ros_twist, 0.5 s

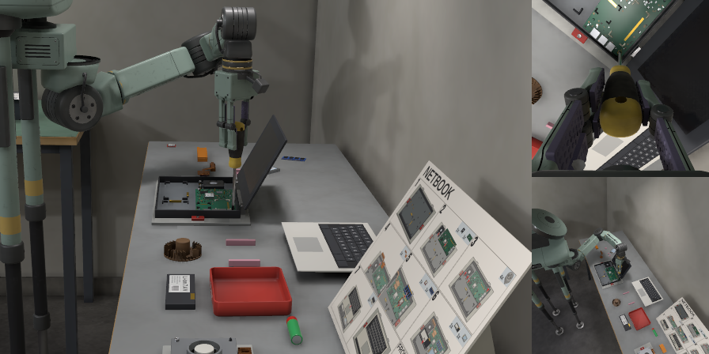R 594 -177 185, 0 0 -100, 76 65 0, 31. Base. Camera 486 -1881 592, 10 96 -28, 99 -9 4

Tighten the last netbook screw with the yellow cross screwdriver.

twist: {linear: {x: 0.000, y: 0.000, z: 0.000}, angular: {x: -0.01, y: -0.01, z: -0.58}}
gripper: {position: 0.021}
cmd_vel: {linear: {x: 0.000, y: 0.000}, angular: {z: 0.000}}
